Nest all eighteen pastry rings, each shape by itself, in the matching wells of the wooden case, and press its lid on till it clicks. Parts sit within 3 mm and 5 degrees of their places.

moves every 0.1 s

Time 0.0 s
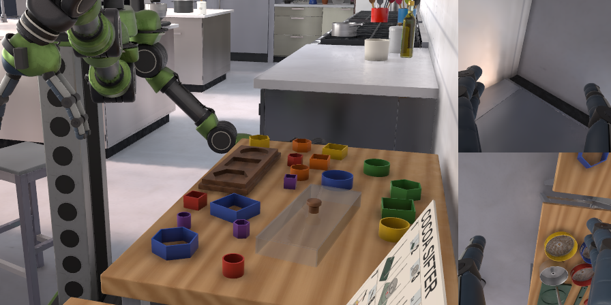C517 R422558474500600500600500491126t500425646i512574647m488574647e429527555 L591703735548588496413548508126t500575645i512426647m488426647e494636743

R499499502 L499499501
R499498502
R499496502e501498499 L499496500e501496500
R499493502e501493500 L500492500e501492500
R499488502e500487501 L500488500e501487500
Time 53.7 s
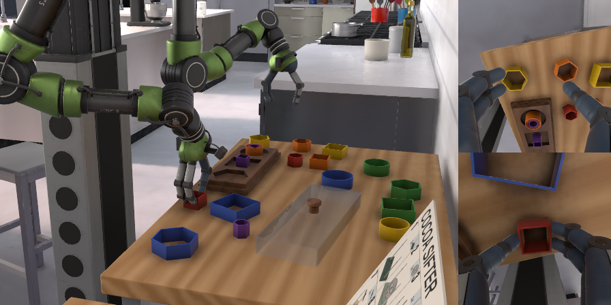C517 R480620560500600500453500412034t500475644i512526646m488526646e388547535 L542590690500600500584500446074t500546646i512455647m488455647e469562642

R500481501t500517495i500484496
R502470506500499500500t500516495i500485496m500484496
R506464514t500516495i500486496m500485496
R514468528500498500500t500515495m500486496
R520476542500497500500t500515496i500487497
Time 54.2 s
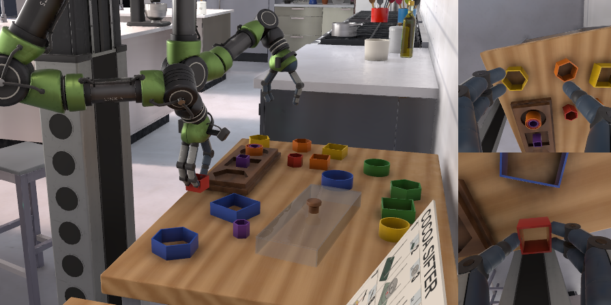C517 R482609564500600500454500411034t500475644i512526646m488526646e390547530 L541590690500600500584500446074t500546646i512455647m488455647e469562642

R524484552501496500500t500514496
R526489557501496500500
R527493558501496500500i500488497m500487497
R526495559500496500500t500514496
R526497558500496500500t500513496
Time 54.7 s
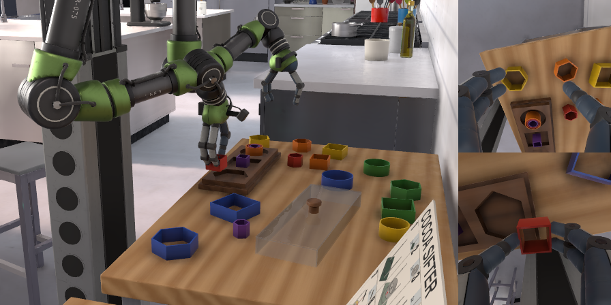C517 R493604586500600500459500409034t500474644i512526646m488526646e414557524 L542590690500600500584500446074t500546646i512455647m488455647e469562642

R526498558501496500500
R526500558501496500500
R526502557501495500500
R524503553
R521504546501496500500
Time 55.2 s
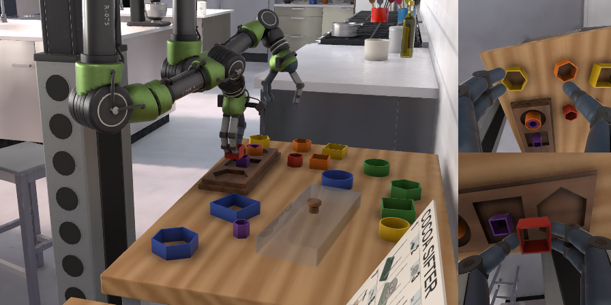C517 R504605610500600500465500406034t500474644i512526646m488526646e435562537 L542590690500600500584500446074t500546646i512455647m488455647e469562642

R515504536
R511503525
R505502514
hold
R500500501500499499500t500512497i500489498m500488497
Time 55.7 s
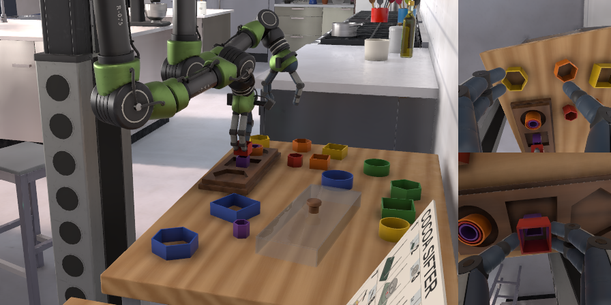C517 R509606621499600500467500406034t500474644i512526646m488526646e443562544 L542590690500600500584500446074t500546646i512455647m488455647e469562642

hold
hold
hold
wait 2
R498499499t500511497i500491497m500489497
Rm500490497
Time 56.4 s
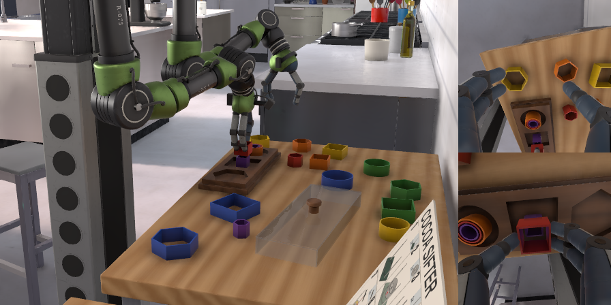C517 R509606621500600500468500405035t500474645i512526647m488526646e443562544 L542590690500600500584500446074t500546646i512455647m488455647e469562642

hold
hold
R499501500500500501500
R499503501499500502500t500512497i500490498m500488497
R499508501
R499513501
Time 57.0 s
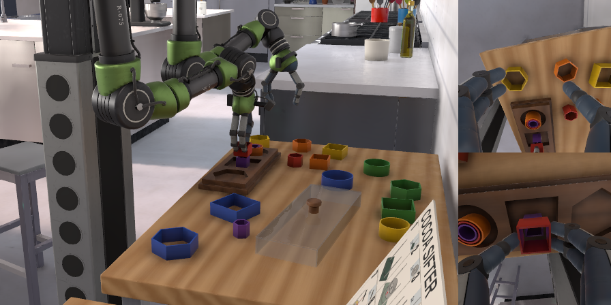C517 R509607621498600499468499405035t500474645i512526646m488526646e444562545 L542590690500600500584500446074t500546646i512455647m488455647e469562642

R499517500
R499520500i500490497m500489497
R499518499
R498514499
R499509499
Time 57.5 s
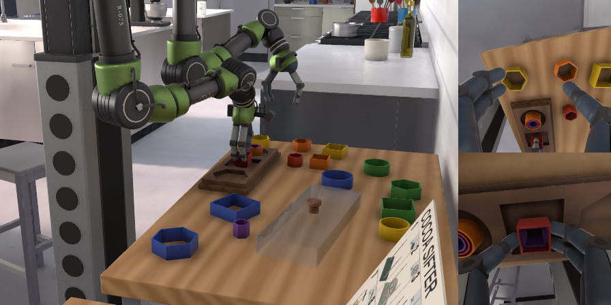C517 R509615621498600499468499405035t500474645i512526646m488526646e443562544 L542590690500600500584500446074t500546646i512455647m488455647e469562642

Rt500509498i500493498m500492498
R499502500t500503499i500498499m500497499
Rt500499500i500501500m500501500
Rt500498500i500502500m500502500
Rt500497500i500503500m500503500
Rt500496500i500504500m500504500
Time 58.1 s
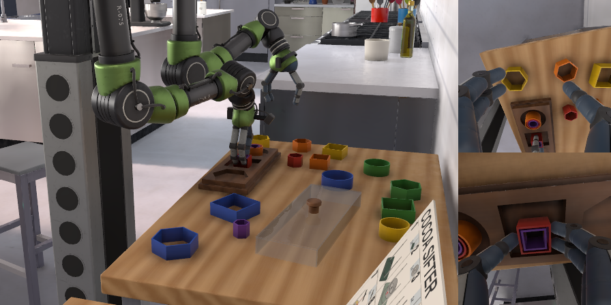C517 R509616621498600499468499405039t500471645i512528646m488528646e443562544 L542590690500600500584500446074t500546646i512455647m488455647e469562642

Rt500494500i500505500m500505500
hold
Rm500503500
hold
R499498499
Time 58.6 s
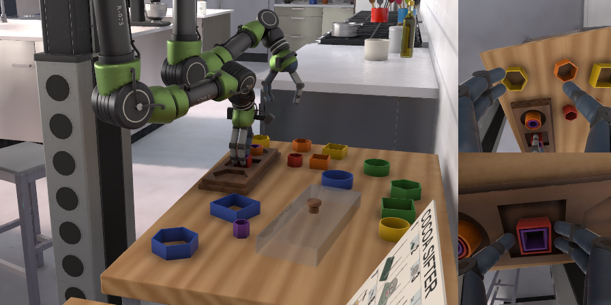C517 R509616621498600499468499405050t500466645i512533646m488533646e443562544 L542590690500600500584500446074t500546646i512455647m488455647e469562642

R499490499
R500481499
R505473501
R513470502500500499500t500495500i500505500m500505500
R530478506t500493500i500507500m500507500
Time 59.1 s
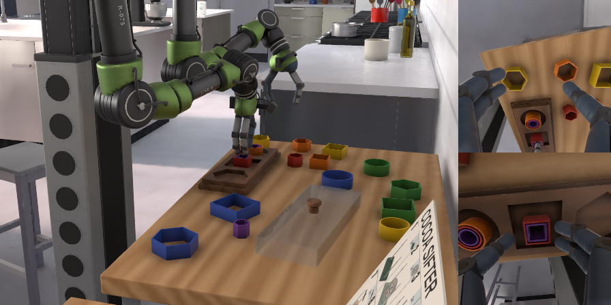C517 R512608622499600499468499405054t500464645i512535646m488535646e444562545 L542590690500600500584500446074t500546646i512455647m488455647e469562642

R545488509
R556497512
R560501512501500499500
R560503512
R560503511
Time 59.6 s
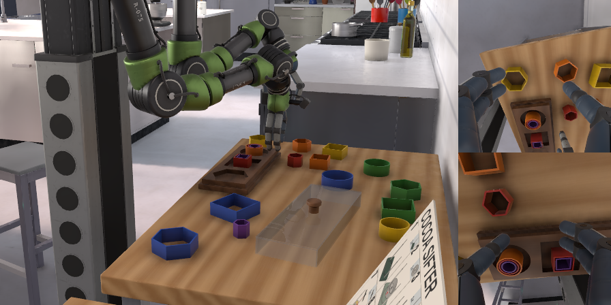C517 R535607627499600500468500405063t500459645i512540646m488540646e460559557 L542590690500600500584500446074t500546646i512455647m488455647e469562642

R560504512
R559506511
R555508511
R548509509
R536508507
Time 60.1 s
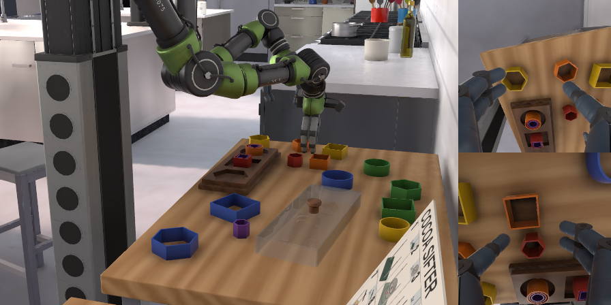C517 R559610631499600500468500405063t500459645i512540646m488540646e480550567 L542590690500600500584500446074t500546646i512455647m488455647e469562642

R525507504
R513504502
hold
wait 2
R499499500
hold
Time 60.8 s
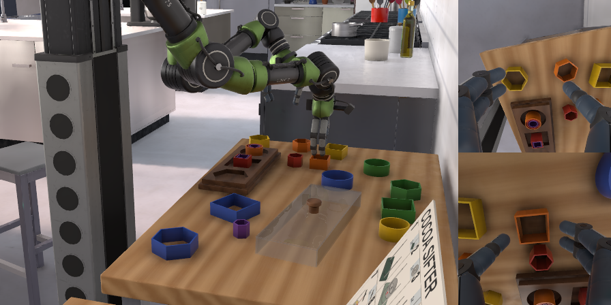C517 R564612632500600500468500405063t500459645i512540646m488540646e486545570 L542590690500600500584500446074t500546646i512455647m488455647e469562642

R499503501
R499509501500499500500
R498515502
R498518501
R499516501t500502500i500498500m500498500
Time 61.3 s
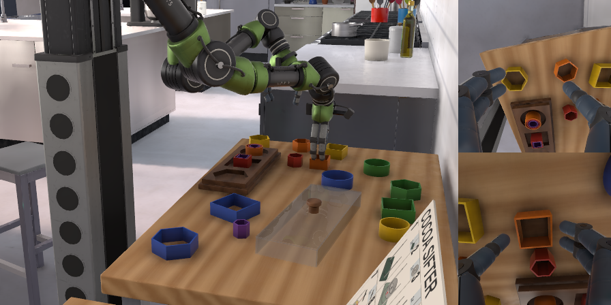C517 R564616633500600500468500405063t500459645i512540646m488540646e487544571 L542590690500600500584500446074t500546646i512455647m488455647e469562642

R499512500t500508500i500494500m500494500
R499507499t500503500i500498500m500498500
Rt500509499i500493499m500493499
Rt500498500i500501500m500501500
hold
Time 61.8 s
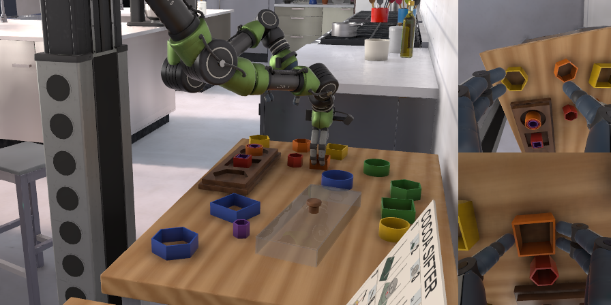C517 R564620633500600500468500405051t500466644i512534646m488534646e487544571 L542590690500600500584500446074t500546646i512455647m488455647e469562642

Rt500503501i500496501m500496501
Rt500504501i500495501
Ri500495500m500495500
Rt500502500
Rt500509498i500493499m500494499
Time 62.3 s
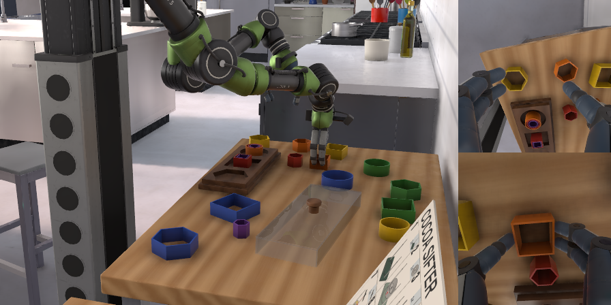C517 R564620633500600500468500405048t500467646i512532647m488532647e487544571 L542590690500600500584500446074t500546646i512455647m488455647e469562642

Rt500516495i500489497m500489497
R499494500t500517495i500488497m500487497
R499485500i500487497m500487497
R495474499t500513497
R490464497i500488498m500488498
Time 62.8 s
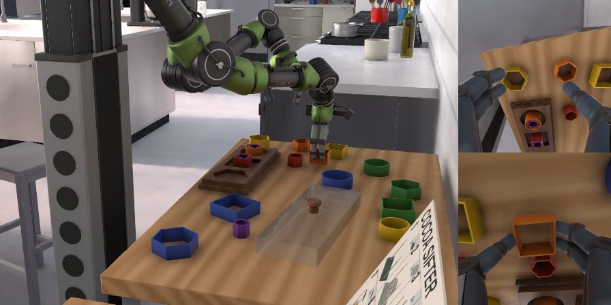C517 R563615633500600500468500405044t500470645i512531646m488531646e486545570 L542590690500600500584500446074t500546646i512455647m488455647e469562642

R477463494t500512498
R462467491m500489498
R448477487i500489498
R441485485t500512497i500490498m500490498
R437491485t500511497i500491498m500491498
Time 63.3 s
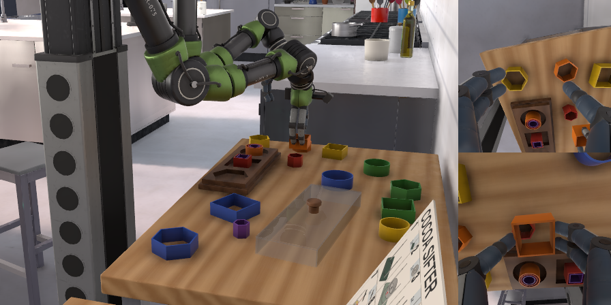C517 R546604629500600500468501405045t500469645i512531647m488531647e472554563 L542590690500600500584500446074t500546646i512455647m488455647e469562642

R436496485t500511498
R436499485500501500500t500510498
R437502485
R440504486
R445506487
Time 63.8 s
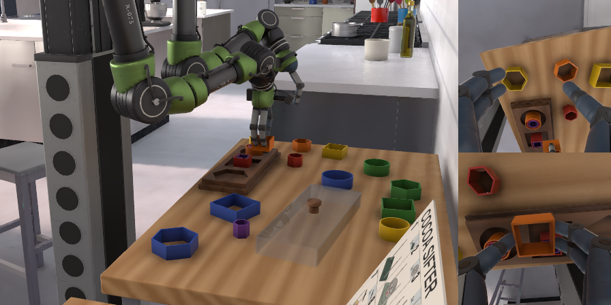C517 R521604623501600501468501405045t500469645i512531646m488531647e452561551 L542590690500600500584500446074t500546646i512455647m488455647e469562642

R454507489
R466506491500500501500
R478505494
hold
hold
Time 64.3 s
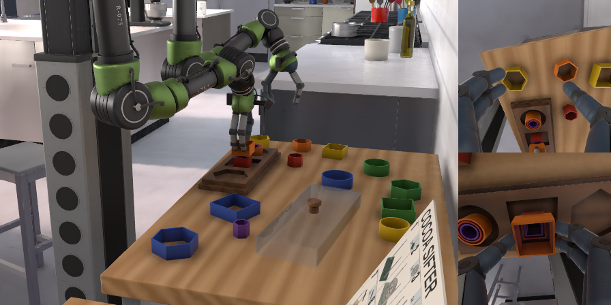C517 R509606621500600500467501405045t500469645i512531646m488531647e443562544 L542590690500600500584500446074t500546646i512455647m488455647e469562642

hold
hold
R499501500
R499503501
R499508501
R499513501
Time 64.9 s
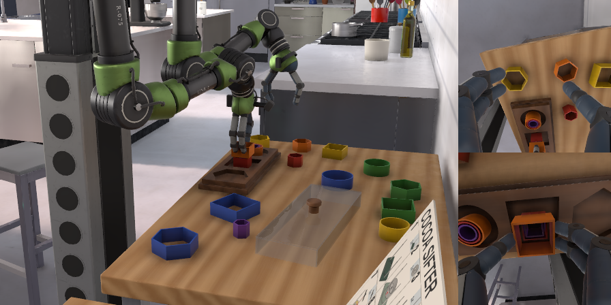C517 R509608621500600500467500405045t500469645i512531646m488531647e443562544 L542590690500600500584500446074t500546646i512455647m488455647e469562642

R499518500
R499520500
R498518499
R499514499
R499509499
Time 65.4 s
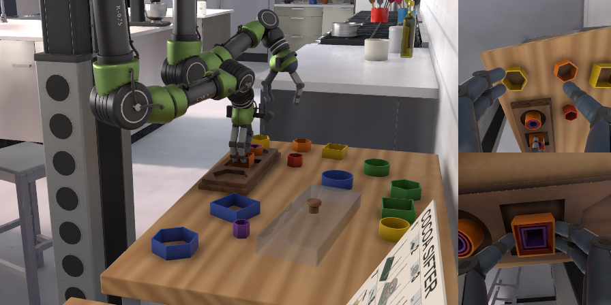C517 R509615621500600500467500405045t500469645i512531646m488531647e442562543 L542590690500600500584500446074t500546646i512455647m488455647e469562642

R499505499t500508499i500493499m500493499
Rt500503500i500498500m500498500
Rt500499500i500501500m500501500
Rt500498500i500502500m500502500
Rt500497500i500504500m500504500
Rt500496500i500504500m500504500
R499500500t500495500i500505500m500505500
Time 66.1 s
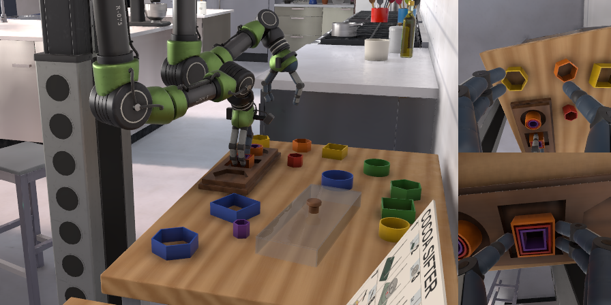C517 R509616621500600500467500405052t500465645i512534647m488534647e442562543 L542590690500600500584500446074t500546646i512455647m488455647e469562642

Ri500504500m500504500
Rt500497500
hold
R499498499
R499489499
